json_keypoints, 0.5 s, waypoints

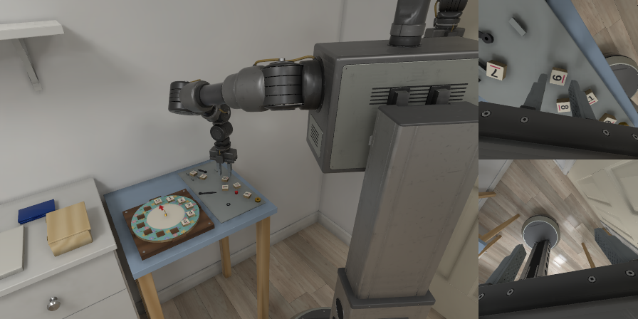R 453 -358 487, 0 0 -100, 0 -100 0, 110. L 482 436 45, 0 0 -100, -37 -93 0, 36. Camera -621 376 755, 86 -1 -50, -3 -100 -4
{"right": {"points": [453.1, -357.6, 607.3, 453.2, -292.6, 487.3, 453.1, -422.6, 487.3]}, "left": {"points": [481.9, 435.9, 165.4, 471.4, 410.2, 45.3, 492.3, 462.1, 45.4]}}

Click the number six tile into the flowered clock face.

{"right": {"points": [453.5, -357.8, 607.1, 453.6, -292.9, 487.0, 453.5, -422.9, 487.1]}, "left": {"points": [482.6, 436.2, 145.9, 472.1, 410.6, 25.9, 493.0, 462.4, 26.0]}}
